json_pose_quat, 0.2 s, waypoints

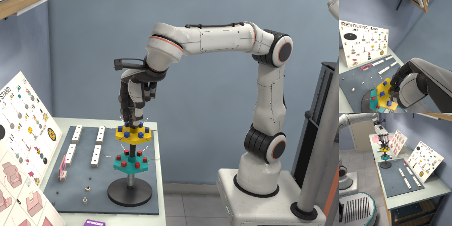R 538 145 278, 2 -2 -100, 35 -94 2, 22, tips 18 45 176, 33 81 177, 9 94 178, -14 61 79, -31 60 72. Base. Camera 543 1111 721, -11 -91 -40, -99 8 9
{"arm": {"position": [0.538, 0.145, 0.278], "rotation": [0.010, 0.984, 0.177, 0.008], "gripper": 0.022, "thumb": [0.018, 0.045, 0.176], "index": [0.033, 0.081, 0.177], "middle": [0.009, 0.094, 0.178], "ring": [-0.014, 0.061, 0.079], "little": [-0.031, 0.060, 0.072]}, "base": [0.000, 0.000, 0.000]}

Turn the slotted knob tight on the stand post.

{"arm": {"position": [0.536, 0.144, 0.277], "rotation": [0.009, 0.984, 0.178, 0.006], "gripper": 0.028, "thumb": [0.017, 0.042, 0.176], "index": [0.033, 0.086, 0.178], "middle": [0.009, 0.097, 0.178], "ring": [-0.014, 0.062, 0.079], "little": [-0.030, 0.059, 0.073]}}
